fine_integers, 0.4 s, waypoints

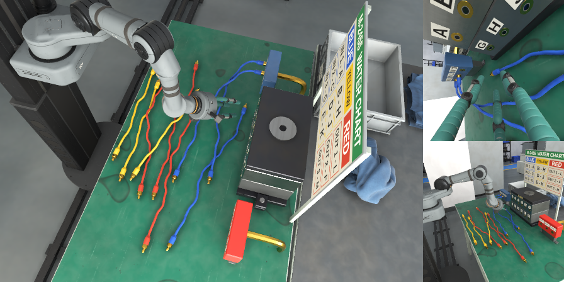R 689 74 62, 62 53 -57, 34 -84 -41, 46. Base. Camera 717 -647 1081, -6 48 -88, 97 23 6
68910,7360,6245,-23848,-2197,-10167,4643,0,0,0

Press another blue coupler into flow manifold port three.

72399,9850,4703,-23826,-2256,-10066,4647,2,2,2
